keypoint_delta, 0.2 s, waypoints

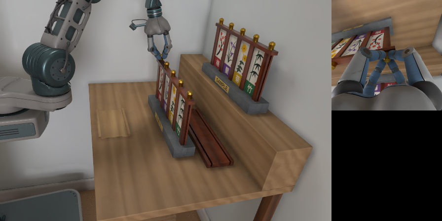R 12 347 1066, 24 97 0, 66 -16 73, 13, tips 0 -16 157, 17 0 156, 0 16 157, -15 0 157. Base. Camera 595, 5 50 86, 100 -9 0

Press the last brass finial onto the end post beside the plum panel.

R500507500508498509491503490t500521488i469501479m500467478r530500478 B500500500
